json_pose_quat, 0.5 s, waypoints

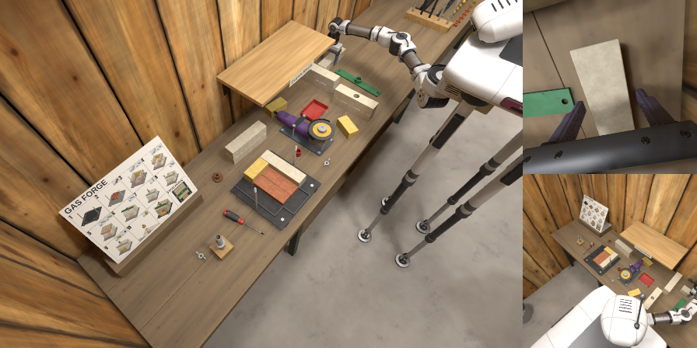R 872 -237 43, 0 0 -100, 100 1 0, 80. Base. Camera 149 1208 1252, 35 -40 -85, -76 -65 -1
{"arm": {"position": [0.872, -0.237, 0.043], "rotation": [0.000, -0.702, -0.712, 0.001], "gripper": 0.080}, "base": [0.000, 0.000, 0.000]}

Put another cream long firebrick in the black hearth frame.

{"arm": {"position": [0.872, -0.237, 0.051], "gripper": 0.043}}
